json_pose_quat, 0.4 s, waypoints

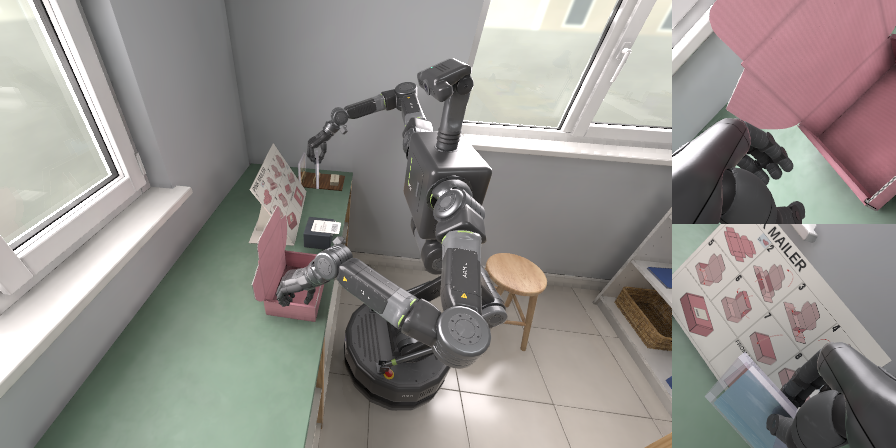R 412 -447 962, 3 2 -100, 94 34 3, 4, tips 16 35 124, 17 56 126, 4 53 124, -12 49 121, -27 49 109. L 439 297 903, 0 0 -100, -94 34 0, 31, tips 15 -24 124, 21 -70 126, 4 -70 125, -12 -70 122, -27 -73 109. Base. Camera 368 871 1611, -3 -79 -61, -100 2 3
{"right": {"position": [0.412, -0.447, 0.962], "rotation": [0.006, 0.574, 0.819, 0.016], "gripper": 0.004, "thumb": [0.016, 0.035, 0.124], "index": [0.017, 0.056, 0.126], "middle": [0.004, 0.053, 0.124], "ring": [-0.012, 0.049, 0.121], "little": [-0.027, 0.049, 0.109]}, "left": {"position": [0.439, 0.297, 0.903], "rotation": [0.001, 0.573, -0.820, 0.001], "gripper": 0.031, "thumb": [0.015, -0.024, 0.124], "index": [0.021, -0.070, 0.126], "middle": [0.004, -0.070, 0.125], "ring": [-0.012, -0.070, 0.122], "little": [-0.027, -0.073, 0.109]}, "base": [0.000, 0.000, 0.000]}

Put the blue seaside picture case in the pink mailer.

{"right": {"position": [0.406, -0.282, 0.962], "rotation": [0.009, 0.431, 0.902, 0.034], "gripper": 0.000, "thumb": [0.015, 0.062, 0.113], "index": [0.019, 0.035, 0.117], "middle": [0.004, 0.047, 0.122], "ring": [-0.012, 0.048, 0.121], "little": [-0.027, 0.050, 0.109]}}
